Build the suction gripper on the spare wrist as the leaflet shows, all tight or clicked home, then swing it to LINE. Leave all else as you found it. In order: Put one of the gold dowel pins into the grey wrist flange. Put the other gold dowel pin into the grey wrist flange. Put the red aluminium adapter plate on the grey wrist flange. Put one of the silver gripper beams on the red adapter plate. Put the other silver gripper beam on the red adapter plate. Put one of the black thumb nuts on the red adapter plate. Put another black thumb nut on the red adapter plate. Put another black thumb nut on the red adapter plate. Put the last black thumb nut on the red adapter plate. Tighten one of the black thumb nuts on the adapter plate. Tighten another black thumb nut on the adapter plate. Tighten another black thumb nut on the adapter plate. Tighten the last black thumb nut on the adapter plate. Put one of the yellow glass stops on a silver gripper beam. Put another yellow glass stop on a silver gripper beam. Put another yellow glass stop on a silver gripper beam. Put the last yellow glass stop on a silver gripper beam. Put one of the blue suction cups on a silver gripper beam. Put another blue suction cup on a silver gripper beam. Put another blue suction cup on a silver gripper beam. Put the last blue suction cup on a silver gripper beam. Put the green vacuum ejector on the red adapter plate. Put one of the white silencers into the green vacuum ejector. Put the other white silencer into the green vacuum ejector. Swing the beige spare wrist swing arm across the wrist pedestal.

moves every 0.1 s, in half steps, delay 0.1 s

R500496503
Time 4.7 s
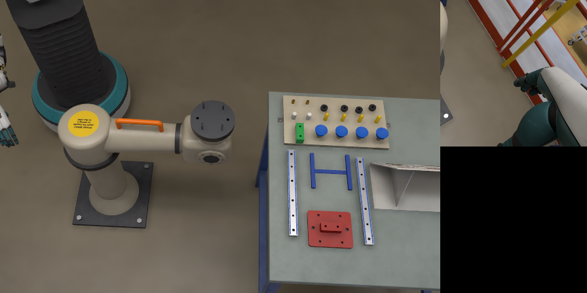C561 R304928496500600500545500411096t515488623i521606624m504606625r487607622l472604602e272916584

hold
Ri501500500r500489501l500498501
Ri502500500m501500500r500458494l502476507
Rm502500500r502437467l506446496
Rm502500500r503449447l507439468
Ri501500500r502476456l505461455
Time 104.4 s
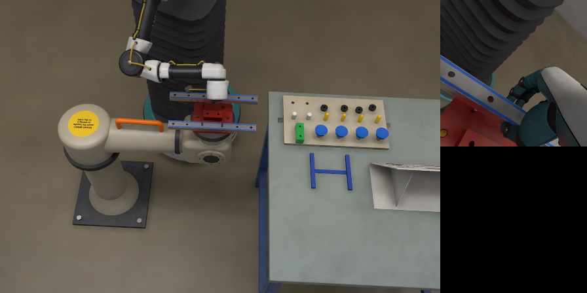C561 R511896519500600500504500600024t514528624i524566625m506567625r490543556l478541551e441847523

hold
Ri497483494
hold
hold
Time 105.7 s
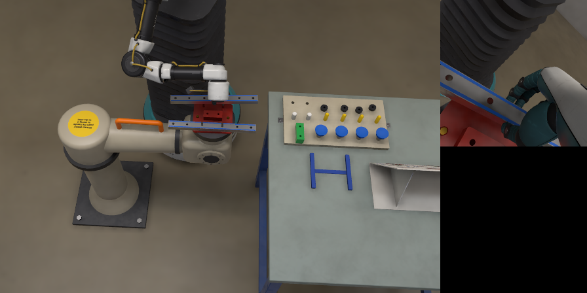C561 R512897519499600499504501600024t513528624i523566625m506567625r490543556l478541551e442848524

R495498504500510503500
hold
hold
hold
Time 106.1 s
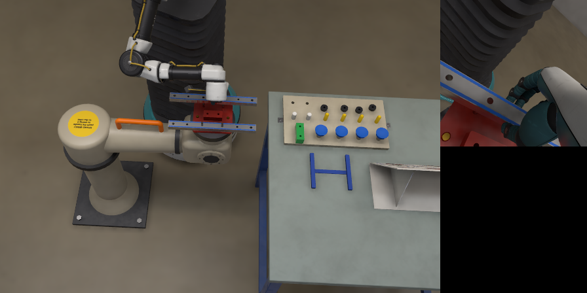C561 R511897519498600500509501600024t513528624i523566625m506567625r490543556l478541551e440847523

R503500503
R503506503500498497500
R500508503
R500508503t506535485i498481493
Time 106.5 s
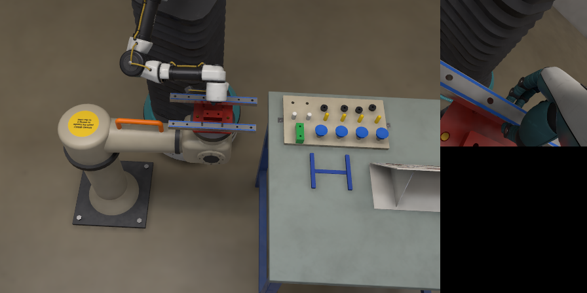C561 R511899519499600500508500600024t513528624i523566625m506567625r490543556l478541551e440848524

hold
hold
hold
R503506503
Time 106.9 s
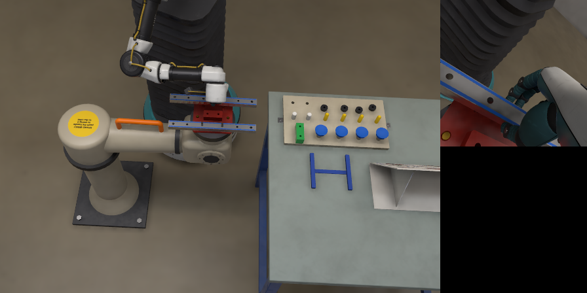C561 R511900519499600500508500600024t514528624i524566625m506567625r490543556l478541551e440849524

R503518503
R500522503
R500518503
hold
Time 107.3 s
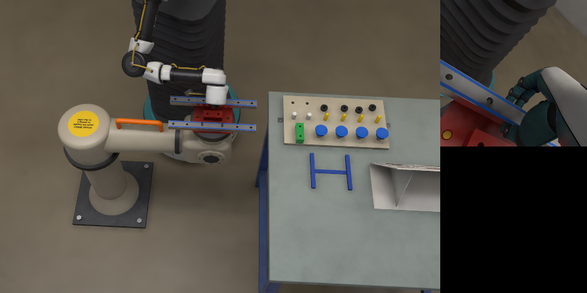C561 R511904519499600500508500600024t514527624i524566625m506566625r490543556l478541551e442852527

R503500503
hold
hold
R500496503
R500500503t506536485
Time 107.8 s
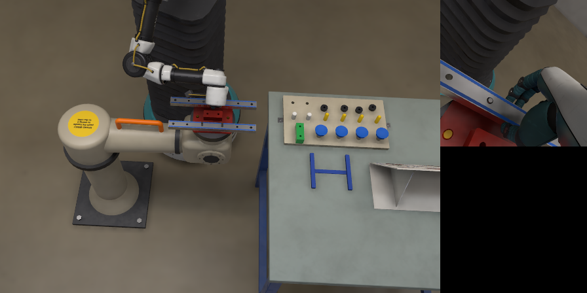C561 R511905519499600500508500600024t514527624i524566625m506566625r490543556l478541551e442853528

R500508503
R501516504
R501518504
R501512504
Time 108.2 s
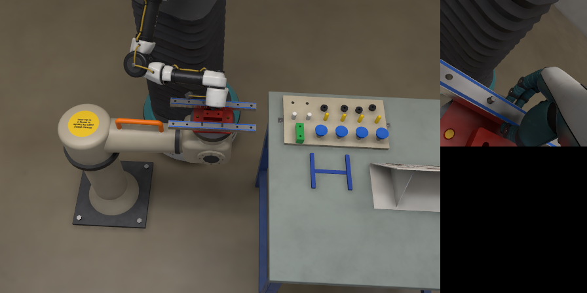C561 R511908519499600500508500600024t514527624i524565625m506566625r490543556l478541551e443855530

R500504503
R500498503499500498500t507537484i497482493m500483493
hold
hold
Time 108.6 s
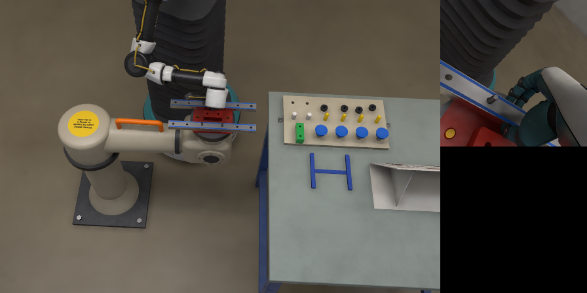C561 R511909519500600499507501600024t515527624i524565625m507566625r490543556l478541551e443856530

R501500502t505529490i498486495m499487495
R503498503t501510498i499495499m499495499
Rt500499500i500501500m500501500
R503494503t500497500i500503500m500503500
R504470502t500496500i500505500m500505500
R513446499500504500500t500500499i500501500m500501500
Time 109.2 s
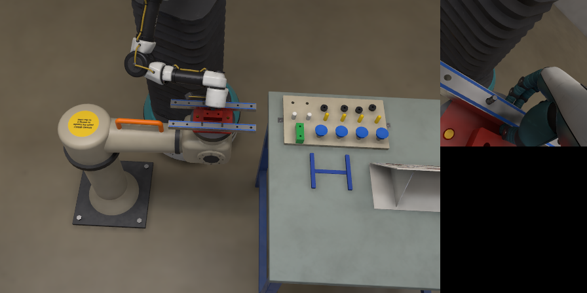C561 R511908520500600499508501600029t515523624i524567625m507568625r490543556l478541551e443855529

R540440497500512500500t500497499i500503500m500502500r500499502l500499501
R571454493500522500500t500497500i500503500m500503500r500497503l500499503
R600472490500532500500t500497500r500498506
R616484489500536500500i500503500m499504500r500499504l501499506
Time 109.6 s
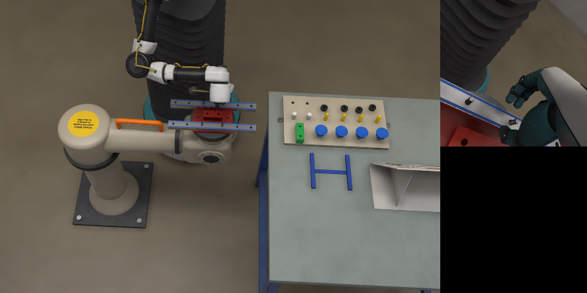C561 R521898519500600499518501598036t515520624i524571625m507572625r490541558l478540553e452857528

R624492490502540499500t500499500i500502500r500500503l500500504
R625496489502540499500t500498500i500503500m500502500r500500502l500500503
R621500487499540498500r500500502l500500502
R616502489497538500500i500502500m500502500r500500502
